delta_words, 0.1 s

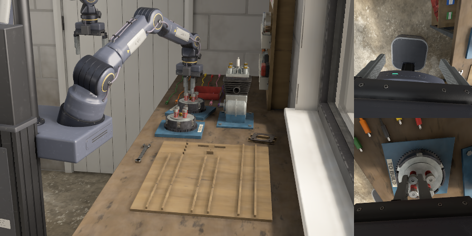R 56 572 2124, 0 100 0, 93 0 -38, 18. L -347 377 1996, 0 100 0, 94 0 -33, 110. Base. Camera 668, 0 31 95, 100 0 0

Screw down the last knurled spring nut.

R right 1 away 1 cw 29 tipright 1 close 18 L right 0 tipaway 0 B500500500
